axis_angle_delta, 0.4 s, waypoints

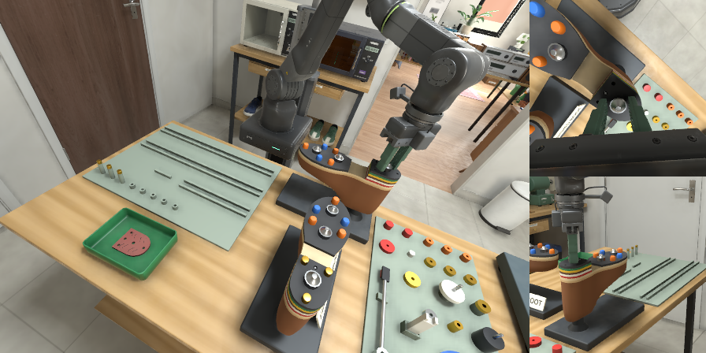R 419 416 222, 0 -1 -100, -70 72 -1, 30. Base. Camera 982 286 541, -72 -22 -66, -42 89 15

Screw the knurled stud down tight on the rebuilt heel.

position: -0.1 0.0 0.0; rotation: 0.00 0.01 -1.00 3.3; gripper: 0.0
base: 0.0 0.0 0.0
